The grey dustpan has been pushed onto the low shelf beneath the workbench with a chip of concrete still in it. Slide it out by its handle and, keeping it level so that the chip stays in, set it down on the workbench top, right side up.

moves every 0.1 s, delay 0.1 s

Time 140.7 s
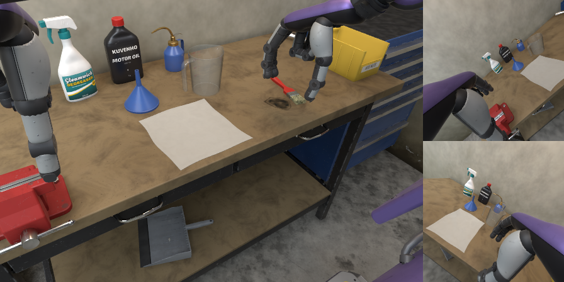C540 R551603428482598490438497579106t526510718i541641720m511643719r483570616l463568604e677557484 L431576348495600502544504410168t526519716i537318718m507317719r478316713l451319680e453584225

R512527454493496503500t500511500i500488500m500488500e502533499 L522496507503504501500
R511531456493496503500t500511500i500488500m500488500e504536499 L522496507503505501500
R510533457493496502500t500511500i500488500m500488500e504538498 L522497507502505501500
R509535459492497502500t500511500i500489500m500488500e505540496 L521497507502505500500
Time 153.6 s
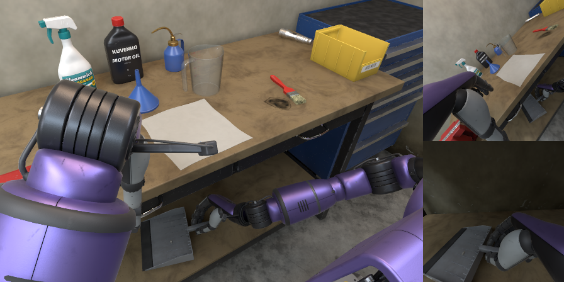C540 R486790446442580486476499597015t527562717i541605719m511604719r483575598l461573589e653696435 L455620359490599510527513405168t526519716i537318718m507317719r478316713l451319680e449630229

R502508499t501508498i499496499m500496498
R501501499501501499500t500499500i500501500m500500499e491497496
Rt500498500i500502500m500502500
Rt500497500i500503500m500503500
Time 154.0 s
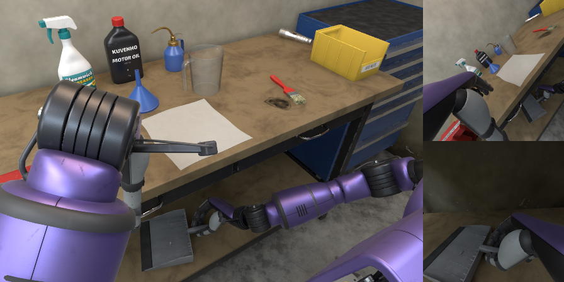C540 R487793446442581488477499597020t526560718i541606719m511605719r483575598l461573589e652696434 L455620359490599511527513405168t526519716i537318718m507317719r478316713l451319680e449630229

R501499500t500497500i500504500m500504500
Rt500492500i500506501m500506500r500499503l501497506
Rt500494500i500503500r500496511l501498506
Rr500498507l501497510
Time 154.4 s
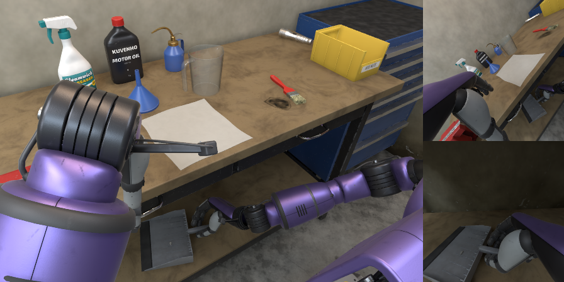C540 R487793446443581488477499597033t526553718i541612719m511612719r483573603l462570593e652696434 L455620359490599511527513405168t526519716i537318718m507317719r478316713l451319680e449630229

hold
Rr500500504l500500505
Rr500500503l501500503
Rr500500504l501500503
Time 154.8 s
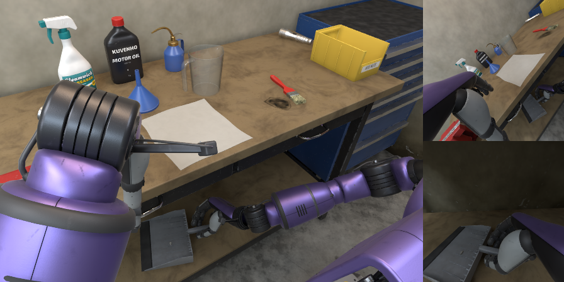C540 R487793446443581488477499597033t526552718i541611719m511612719r483572610l462569601e652696434 L455620359490599511527513405168t526519716i537318718m507317719r478316713l451319680e449630229

Rr500500504
Ri501501501l501499502
R500499499r500499503
R497500498500501499500
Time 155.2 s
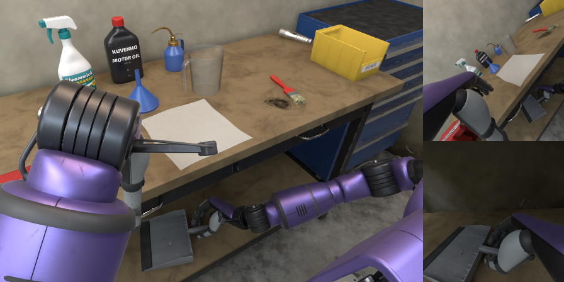C540 R487793446443581488477499597034t526552718i542612720m511612719r483572614l463568604e652696433 L455620359490599511527513405168t526519716i537318718m507317719r478316713l451319680e449630229

R494501496501501497500t500503500i500497500m500497500r500499502
R493501495501501497500t501506499i499496499m500497499r500499500l500501499
R495500496501501498500t500502500i500497500m500498500r500500501l500500501
Rt500505499i499496499m500498499r500500499l500500499
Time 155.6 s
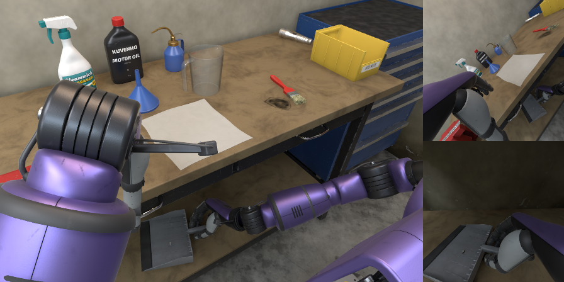C540 R484794445446583489479499598027t527556717i541609719m511610719r483570615l462568604e647694430 L455620359490599511527513405168t526519716i537318718m507317719r478316713l451319680e449630229

R500499499t501510497i499494498m500495498r500500495l501501496
R500499499500500500500t500498501i500501500m500500501r500500501l501500500
Ri501502501m500499502
Rt500499500i501500500m500501500r499500503
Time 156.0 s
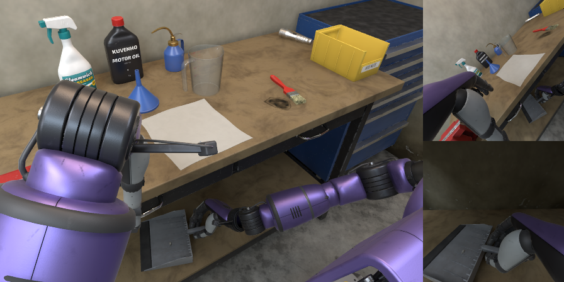C540 R484794444446583489479499598025t527556718i541608719m511608719r483570615l463568603e646694430 L455620359490599511527513405168t526519716i537318718m507317719r478316713l451319680e449630229

Rt501517495i499491497m500492496r499501496l500501497
Rt503530490i497485495m499487494r500500495l501501495
Rt503529490i497485496m499486495r500500495
Rr500501495l501501496
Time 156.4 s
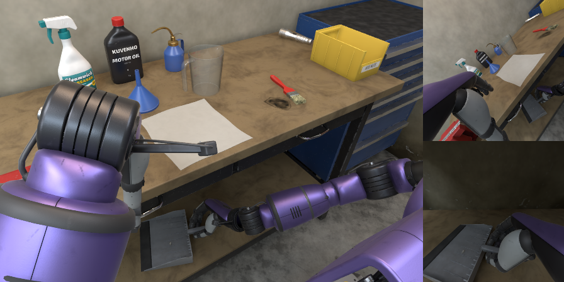C540 R484794444446583489479499598016t527563716i541605718m511605717r483571611l463569600e646694430 L455620359490599511527513405168t526519716i537318718m507317719r478316713l451319680e449630229

Rr500501495l501501496
Rr500501495l501501496
Rr500501495l500501496
hold
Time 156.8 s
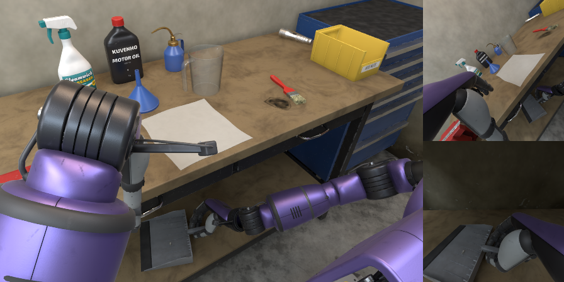C540 R484794445446583489479499598016t527562716i541605719m510604718r483571604l463571594e646694430 L455620359490599511527513405168t526519716i537318718m507317719r478316713l451319680e449630229

Ri498486495r499501495l500501496
R501498499
R504494497500500501500r499502497l500501497
R508489495500499502500
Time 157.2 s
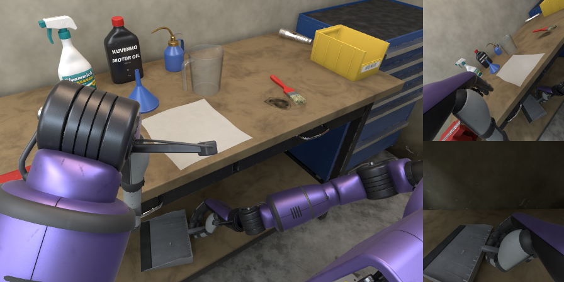C540 R485793444445583490479499598016t527562716i541604719m510604718r482572599l462572590e647695430 L455620359490599511527513405168t526519716i537318718m507317719r478316713l451319680e449630229

R510487493499498503500r500503498l500501499
R510486493499498504500e514502510
R508487494499498504500
R505490496
